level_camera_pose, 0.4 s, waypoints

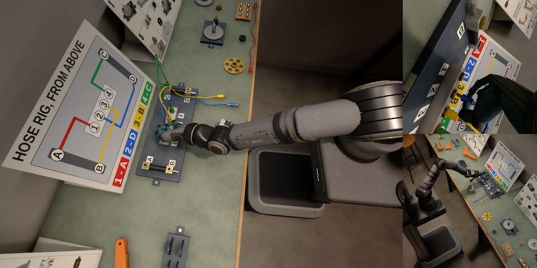R -114 588 280, -43 45 78, -88 -4 -47, 2, tips 16 27 90, 17 47 92, 6 38 53. Base. Camera 1476, 1 92 38, 100 -1 0
R472647320457545578412496453002t500500500i500500500m500500500 B500500500

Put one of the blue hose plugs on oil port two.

R472648320457545578412496453000t502511495i500489493m500500501
